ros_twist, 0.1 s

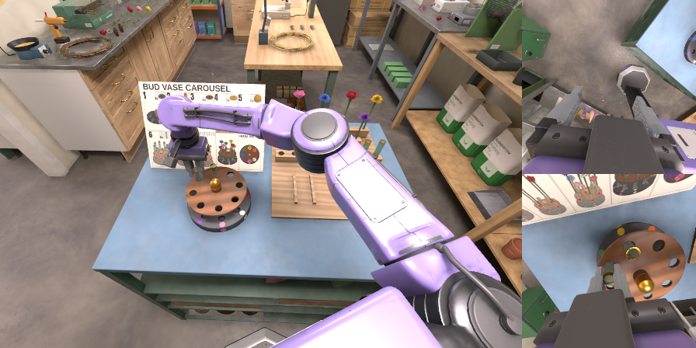R 611 -22 117, -1 1 -100, -42 -91 -1, 19. L 374 453 443, 0 0 -100, 0 -100 0, 94. Base. Head -23 50. Camera 121 -30 636, 60 -25 -76, -38 -92 0

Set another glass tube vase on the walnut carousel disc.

right_twist: {linear: {x: 0.007, y: -0.003, z: -0.009}, angular: {x: 0.00, y: 0.00, z: 0.00}}
right_gripper: {position: 0.014}
left_twist: {linear: {x: 0.000, y: 0.000, z: 0.000}, angular: {x: 0.00, y: 0.00, z: 0.00}}
left_gripper: {position: 0.094}
cmd_vel: {linear: {x: 0.000, y: 0.000}, angular: {z: 0.00}}
head: {pan: 0.00, tilt: 0.00}
